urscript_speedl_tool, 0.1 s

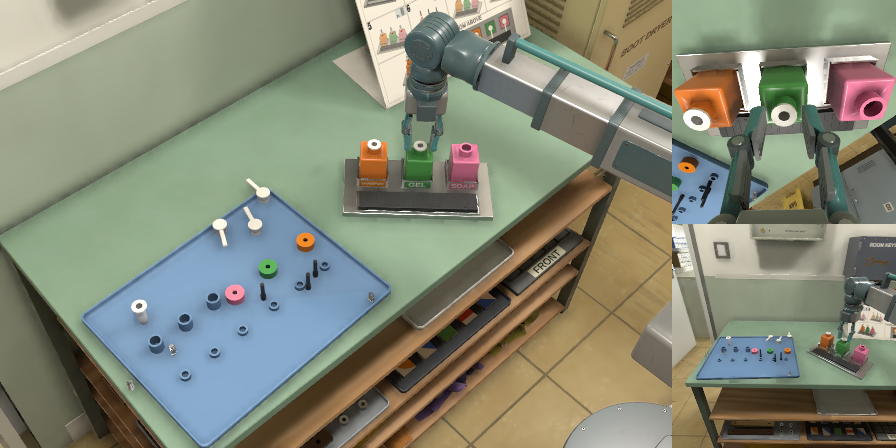R 166 1072 1076, 1 100 -1, 100 -1 -5, 34. Base. Camera 1184, 1 77 63, 100 -1 0

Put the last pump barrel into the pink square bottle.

speedl(in_tool([-0.006, -0.004, -0.030, 0.00, 0.00, 0.00]), a=5)
rq_move(165)
set_base([0.000, 0.000, 0.00])
